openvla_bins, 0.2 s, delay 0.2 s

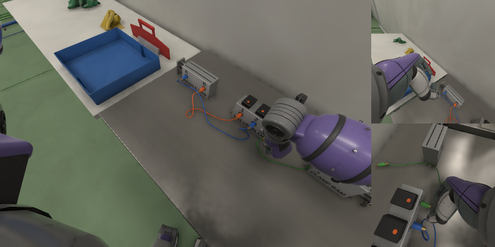R 280 54 563, -5 -5 100, 59 80 7, 15, tips 17 26 106, 17 68 108, 6 43 74, -10 40 66. L -182 -284 352, 67 19 71, 32 79 -52, 14, tips 17 -27 106, 17 -68 108, 7 -44 75, -10 -40 66. Base. Head 16 57. Camera 564, 0 -55 -84

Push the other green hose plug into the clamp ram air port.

151 119 111 126 128 107 40 128 128 128 128 128 128 128 128 128 128 128 128 128 128 128 128 128 128 39 128 128 128 128 128 128 128 128 128 128 128 128 128 128 128 128 128
